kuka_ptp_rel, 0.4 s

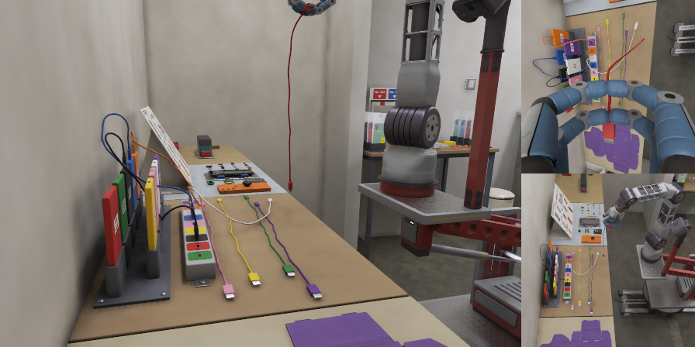R joints -27 -7 90 -15 82 -151, 710 131 492, 34 -12 -93, -94 1 -34, 0, tips 19 -6 132, 18 5 133, -18 8 131, -18 -7 131. Torso joints 336. Base. Camera 1008 977 310, -23 -95 -21, -97 23 0

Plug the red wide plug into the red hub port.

GRIP(0.4)
